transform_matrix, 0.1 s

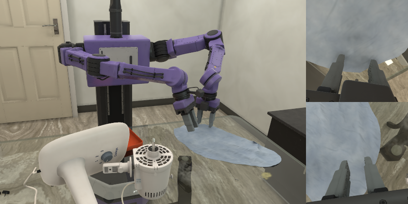R 584 221 825, 33 29 -90, 67 -75 0, 29. L 485 336 778, 0 0 -100, -76 -64 0, 46. Camera 1363 -193 1300, -88 27 -40, 28 96 3
right matrix: 0.671 0.667 0.325 0.584 0.601 -0.745 0.288 0.221 0.434 0.002 -0.901 0.825; gripper: 0.029
left matrix: 0.644 -0.765 -0.001 0.485 -0.765 -0.644 0.005 0.336 -0.004 -0.002 -1.000 0.778; gripper: 0.046

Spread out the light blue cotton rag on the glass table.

right matrix: 0.672 0.663 0.329 0.585 0.597 -0.748 0.288 0.225 0.437 0.002 -0.899 0.786
left matrix: 0.644 -0.765 -0.001 0.485 -0.765 -0.644 0.004 0.336 -0.003 -0.002 -1.000 0.775
